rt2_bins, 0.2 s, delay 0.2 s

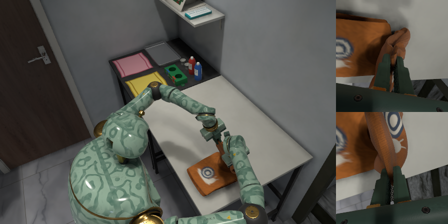R 566 -59 970, 29 17 -94, 96 -1 29, 6. L 562 82 970, 29 -9 -95, 96 0 29, 8. Base. Camera 57 -568 1990, 26 66 -70, 89 -44 -8

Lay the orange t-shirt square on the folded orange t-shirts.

0 121 129 123 128 128 128 245 121 128 123 126 127 128 238 128 128 128
